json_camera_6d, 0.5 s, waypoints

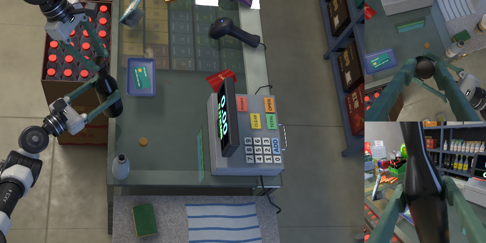R -217 -96 1268, 71 -59 40, 71 63 -33, 60. L -220 -161 1148, 40 58 71, -41 81 -42, 30. Camera 2309, 15 -39 -91
{"right": {"position": [-0.217, -0.096, 1.268], "rotation": [0.057, -0.510, -0.858, 0.705, 0.629, -0.327], "gripper": 0.060}, "left": {"position": [-0.220, -0.161, 1.148], "rotation": [0.816, 0.120, -0.565, -0.412, 0.806, -0.424], "gripper": 0.030}}

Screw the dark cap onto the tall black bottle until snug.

{"right": {"position": [-0.217, -0.097, 1.267], "rotation": [0.049, -0.513, -0.857, 0.706, 0.625, -0.334], "gripper": 0.050}, "left": {"position": [-0.221, -0.158, 1.151], "rotation": [0.864, 0.202, -0.461, -0.413, 0.808, -0.420], "gripper": 0.000}}
